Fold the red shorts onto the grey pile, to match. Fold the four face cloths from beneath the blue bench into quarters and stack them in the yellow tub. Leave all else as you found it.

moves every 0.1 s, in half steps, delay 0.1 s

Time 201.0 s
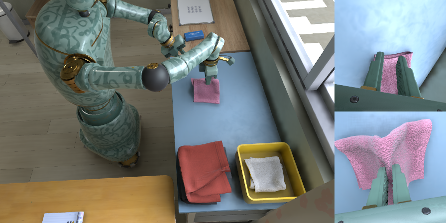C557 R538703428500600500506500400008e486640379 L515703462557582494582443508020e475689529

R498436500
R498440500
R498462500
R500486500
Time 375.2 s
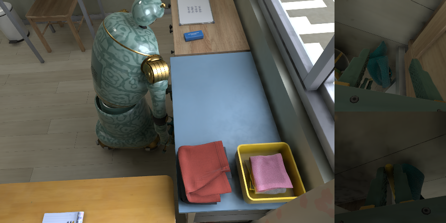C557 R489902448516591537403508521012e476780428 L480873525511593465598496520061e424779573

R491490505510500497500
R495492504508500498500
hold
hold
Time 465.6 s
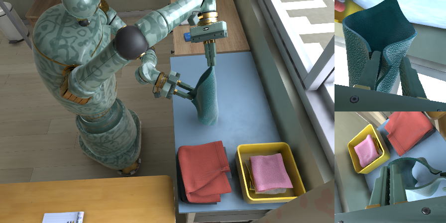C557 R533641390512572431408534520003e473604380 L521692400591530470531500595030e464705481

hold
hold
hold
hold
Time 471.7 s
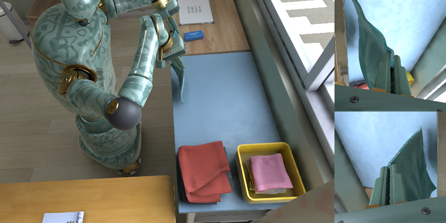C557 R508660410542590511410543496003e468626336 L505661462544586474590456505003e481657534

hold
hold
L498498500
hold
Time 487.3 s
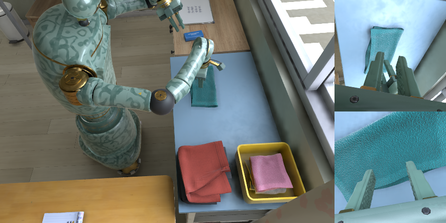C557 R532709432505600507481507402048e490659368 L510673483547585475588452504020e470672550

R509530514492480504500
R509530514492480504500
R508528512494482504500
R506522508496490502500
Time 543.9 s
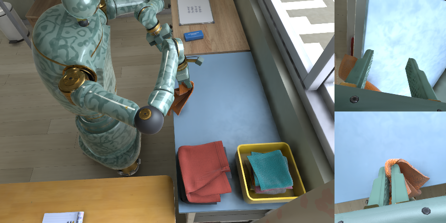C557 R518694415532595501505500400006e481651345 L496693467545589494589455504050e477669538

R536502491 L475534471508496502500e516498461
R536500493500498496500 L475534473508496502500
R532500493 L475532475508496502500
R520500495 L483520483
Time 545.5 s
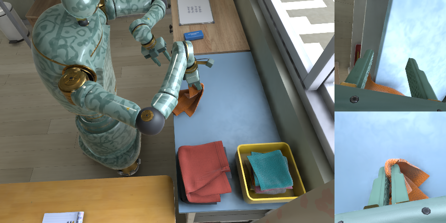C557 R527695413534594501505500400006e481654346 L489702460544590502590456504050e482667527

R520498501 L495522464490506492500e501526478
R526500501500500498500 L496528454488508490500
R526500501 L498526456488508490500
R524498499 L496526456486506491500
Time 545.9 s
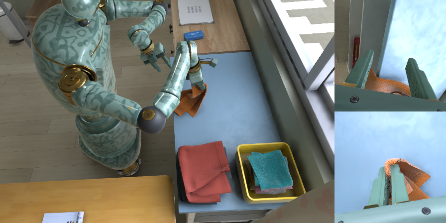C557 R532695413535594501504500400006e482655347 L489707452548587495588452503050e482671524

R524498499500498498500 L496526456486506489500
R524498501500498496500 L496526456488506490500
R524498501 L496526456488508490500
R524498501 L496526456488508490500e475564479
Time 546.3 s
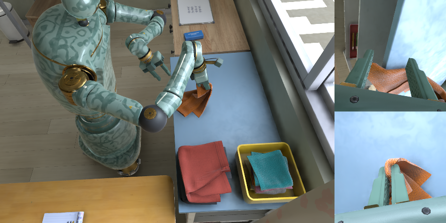C557 R537695413536593501505500400006e483656349 L489713443554583486584446504050e480683518

R524500501500500498500 L496524458488508490500e475558481
R516500501 L497514472e484534489
L498504490496502498500
hold
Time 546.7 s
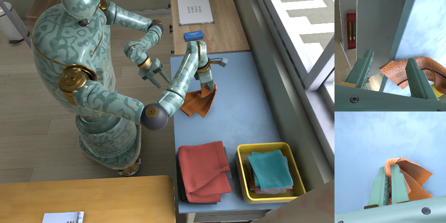C557 R541695413537593501504500400006e484657351 L488717436557579478581442504050e475693515

hold
R498498500 L504506492506494492500
L513514484515490487500
L515518479517486483500
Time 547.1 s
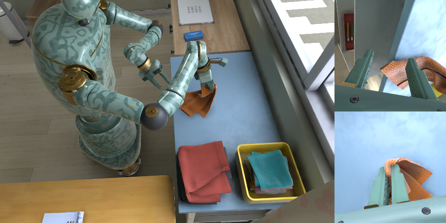C557 R541695413537593501505500400006e484657351 L489718435560578482579439504050e475694513

L515516481517486483500
L511510480513490486500
L509504478506494490500
L507502478504496494500
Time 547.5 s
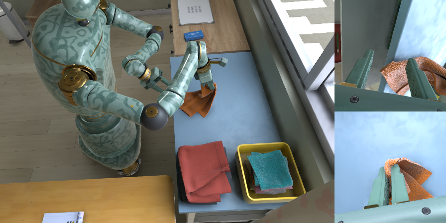C557 R541695413537593501505500400006e484657351 L492721431569572495572431503050e476694502

L507502480504496494500
L507502478504496494500
L505502480504496494500
L502500488
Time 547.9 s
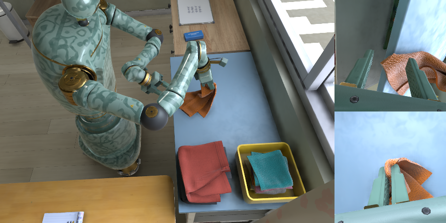C557 R541695413537593501505500400006e484657351 L494722427572569499569428503050e475694496

hold
L500498500
hold
L500498500500500500492
hold
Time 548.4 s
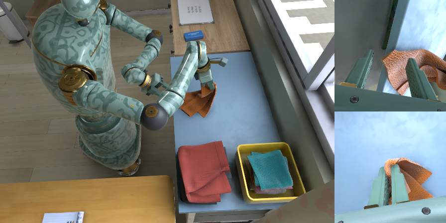C557 R541695413537593501505500400006e484657351 L494722426573568500568427503050e475694493

L498498500500500500492
L498498500
L498498500500500500492
hold
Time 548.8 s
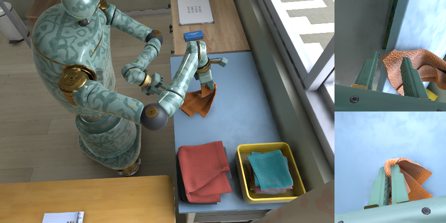C557 R541695413537593501505500400006e484657351 L494722425573568500568427503026e475694493

L500500500500500500492
hold
L498498500500500498492
L498498500
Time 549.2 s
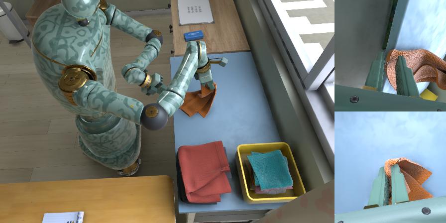C557 R541695413537593501505500400006e484657351 L494722425573568500568427503010e475694493

L498498500500500500496
hold
L500500500500500500497
hold
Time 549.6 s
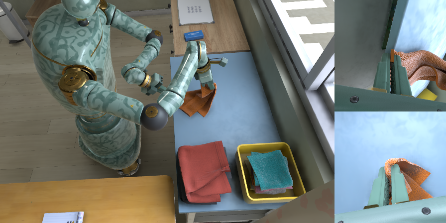C557 R541695413537593501505500400006e484657351 L494721425573568500568427503003e475694493

hold
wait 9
R500498500500500500526 L498496502e504492498
R500496500 L496494502e510484498
R498494498 L496492500e512480496
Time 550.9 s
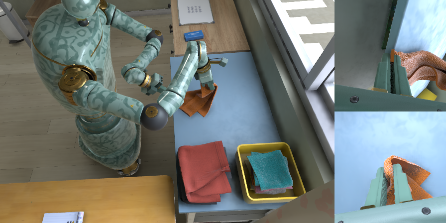C557 R541694413537593501504500400026e484657351 L494721426573568500568427503003e475693493

L498492500e510478496
R498496498 L498492500e510476498
R498494498502502500500 L498490502e512472498
R496484490508514498500 L500482510500500506500e520460505
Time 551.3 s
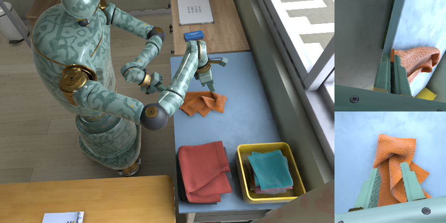C557 R541694412537593501504500400032e484656351 L494720426573568500568427503003e478689493

R495474482514526497500 L503472516502500512500e525442513
R493470478516532497500 L503464520501498514500e525432517
R491470478516534497500 L503464522501498514500e521430519
R491470476516534499500 L505464522501498514500e519436521
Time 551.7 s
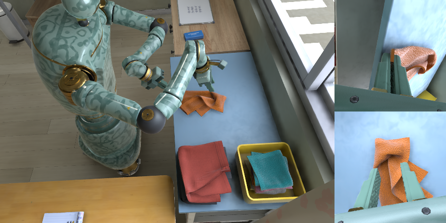C557 R540689409539592504487510401032e482654347 L494714429568573501573432503003e482678495

R493468476518534499500 L505464522501498514500e513448523
R493470476518534497500 L505464520501498514500
R493470478516534497500 L505462520501498514500
R489480486516534499500 L513456525504496512500
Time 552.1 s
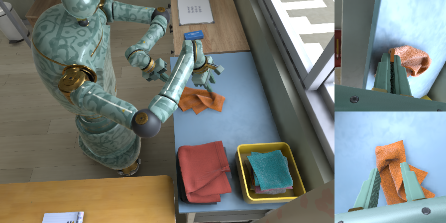C557 R539683404542591505463522410032e479651342 L496707433560580502580440504003e485667499

R486490493516532499500 L521450529506496508500
R484496497514532497500 L525446531506494506500
R484496497514532497500 L523446529506494504500e501454520
R484496497516532497500 L523446529506492504500e499456518
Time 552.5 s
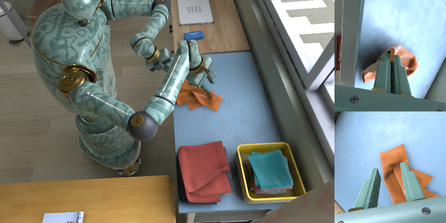C557 R536681402544589505444532424032e477649339 L500696439555583507583444505003e486658504

R484496497516530497500 L525446529506492504500
R484496497516530499500 L525444529506494506500
R484494497516532499500 L525444529506494506500
R484494499514532499500 L525446529506494504500
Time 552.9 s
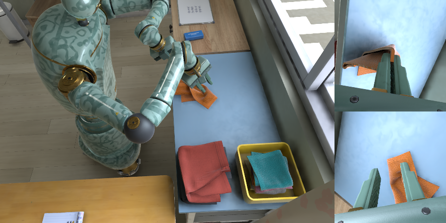C557 R533680401547588506429541443032e475648336 L505685445551585513585447507003e486648508

R484496497514532497500 L525446531506492504500e489444518
R484496497516530497500 L523446531506492504500e487444516
R484496497516530497500 L523444529506494506500
R484496497516532499500 L523444527506494506500
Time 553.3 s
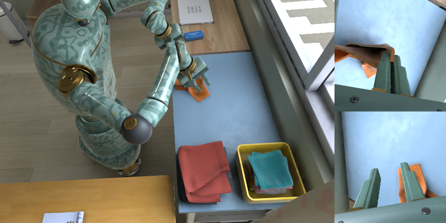C557 R530679401550587505420548465032e473646334 L510674452548586519586450509003e483637512

R484496497514532499500 L525446529506494504500e482446511
R484496497514532497500 L525446529506494504500
R482496499516530497500 L523446529506494504500
R483500513524522499500 L519458525504494504500
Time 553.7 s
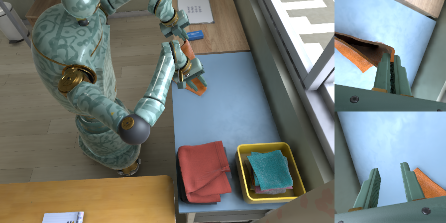C557 R527679400552585503415552490032e472644333 L516663457543587524588453511003e480627514

R485506529532516499500 L515472519504494504500
R486510537536512499500 L513478515504494504500e490478496
R486510537538510498500 L513478515504494504500e488474494
R484510537538510498500 L513478515504496504500e490478494
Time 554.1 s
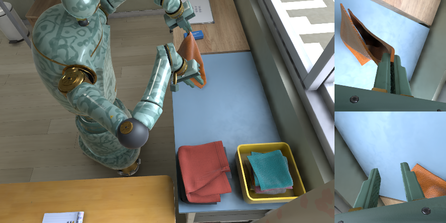C557 R524680406553583516415552512032e470646331 L519657462540587528589456513003e478622514

R484508539538510498500 L513478515504496504500
R486506537538510498500 L513478515504496504500
R486508537538510498500 L513480517504494504500
R486508537536512497500 L513480515504496504500e490480490
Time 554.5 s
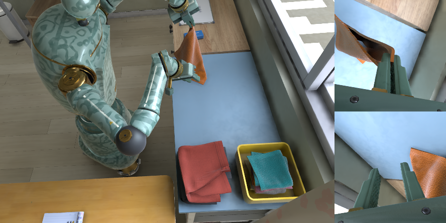C557 R521682414556576533418547532032e468652328 L522653465536588532590458515003e476618513

R486506537536512497500 L513478515504496504500e489476486
R485506535538510498500 L513476515504496504500
R485506535538510498500 L513478517504494504500
R487506535536510497500 L513480515504494504500
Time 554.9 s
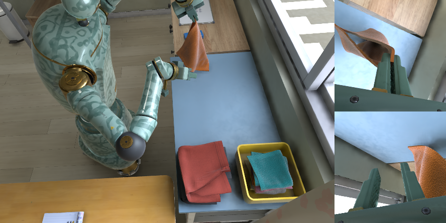C557 R518684421560564548422537550032e467659327 L525648468532588535590461517003e474614510

R486506537536510497500 L513480515504496504500
R487506535538510498500 L513478515504496504500e491484482
R487506535538512498500 L513478517506494502500e489482482
R487504533536512497500 L513478515504494502500
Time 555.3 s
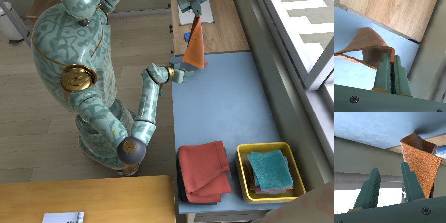C557 R515685429565549558426522564032e465668327 L529644471527588539591463519003e473612507

R485504535536510497500 L513478515504496504500
R485506533538510498500 L513480517504496504500
R487506531536510497500 L511480514504496504500
R491502520522506497500 L506486508
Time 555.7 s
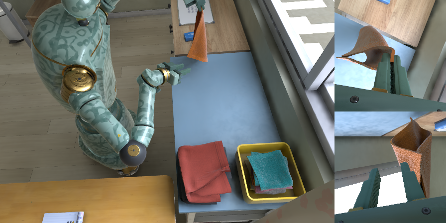C557 R513686436570532564432504573032e464680330 L532640474524587543591465521003e472610503

hold
hold
R498498500500500500500
hold
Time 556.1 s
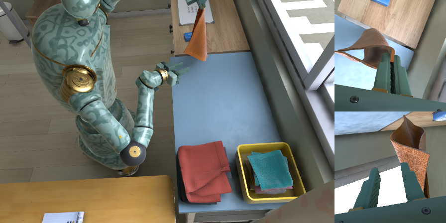C557 R512686437571527564433500574032e463686332 L532639475523587543591466521003e472610501

hold
hold
hold
hold
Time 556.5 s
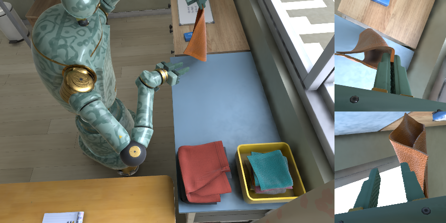C557 R512686437571528564433500574032e463686332 L532639475523587543591466521003e472610502

hold
hold
hold
hold
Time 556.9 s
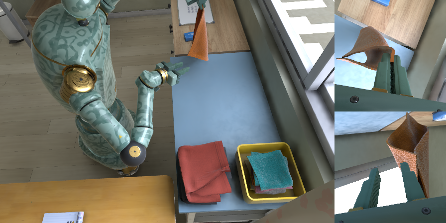C557 R512686437571528564433500574032e463686332 L532639475523587543591466521003e472610502

hold
hold
hold
hold
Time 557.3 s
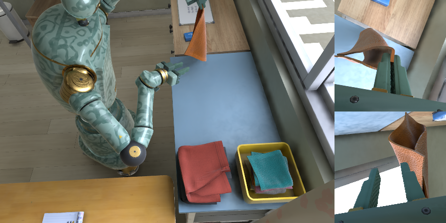C557 R512686437571528564433500574032e463686332 L532639475523587543591466521003e472610502

hold
hold
hold
hold
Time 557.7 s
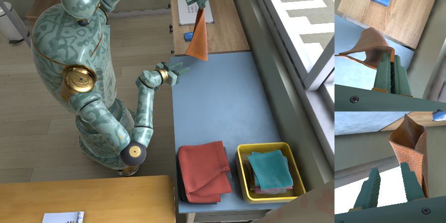C557 R512686437571528564433500574032e463686332 L532639475523587543591466521003e472610502

hold
hold
hold
hold
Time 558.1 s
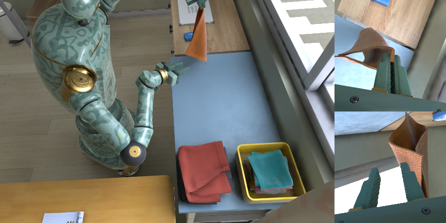C557 R512686437571528564433500574032e463686332 L532639475523587543591466521003e472610502

hold
hold
hold
hold
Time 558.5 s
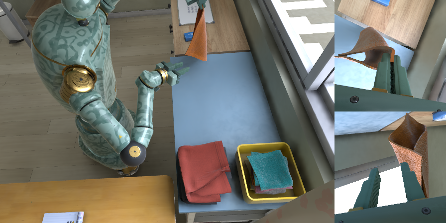C557 R512686437571528564433500574032e463686332 L532639475523587543591466521003e472610502

hold
hold
hold
hold
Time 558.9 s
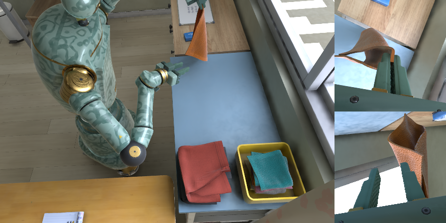C557 R512686437571528564433500574032e463686332 L532639475523587543591466521003e472610502

hold
hold
hold
hold
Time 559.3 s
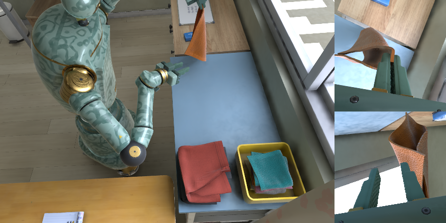C557 R512686437571528564433500574032e463686332 L532639475523587543591466521003e472610502

hold
hold
hold
hold
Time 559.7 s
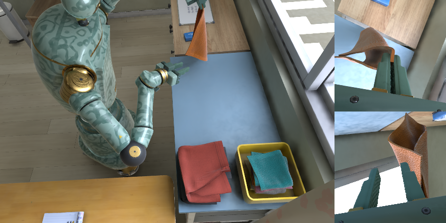C557 R512686437571528564433500574032e463686332 L532639475523587543591466521003e472610502

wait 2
R493500516496510498496
R487500531492520494500
R482498543492526492500
R482498541492526492500 L500498502
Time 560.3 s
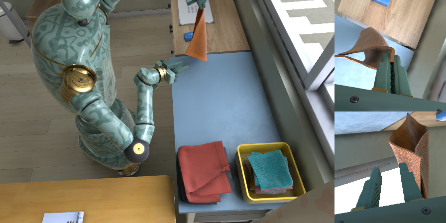C557 R511686440576528559438503579028e466690338 L532639475523587543591466521003e472610502

R480496539492526492500
R482496537492526492500e516550611
R491496536492524492500
R503496534492522494500
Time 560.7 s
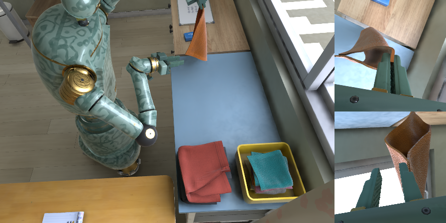C557 R508686448587526542454510588028e471702360 L532639475523587543591466521003e472610501

R507496530492520494500
R507496530492520494500
R507494530494520494500
R507494528494520494500
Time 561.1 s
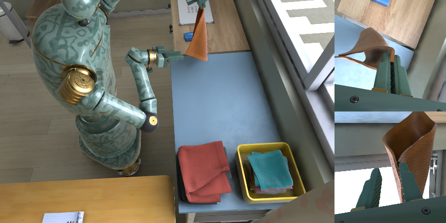C557 R509686455593524527469516594028e471707378 L532639475523587543591466521003e472610501

R503498518496512496500
hold
hold
hold
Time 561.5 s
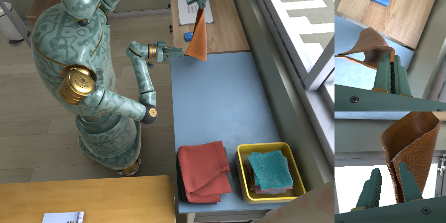C557 R510685459596522517478520596028e469709388 L532639475523587543591466521003e472610501

R498498500
hold
hold
hold
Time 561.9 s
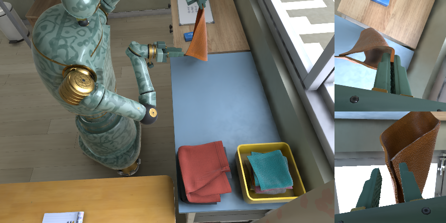C557 R510685459596522518478519596028e469709387 L532639475523587543591466521003e472610501

hold
hold
hold
hold
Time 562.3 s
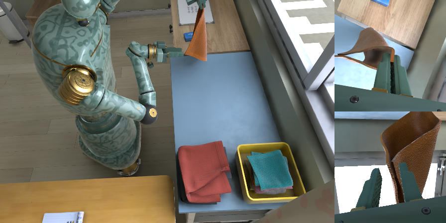C557 R510685459596522518478519596028e469709387 L532639475523587543591466521003e472610501

hold
hold
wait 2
R506498498e508492494
R514498495e512488488
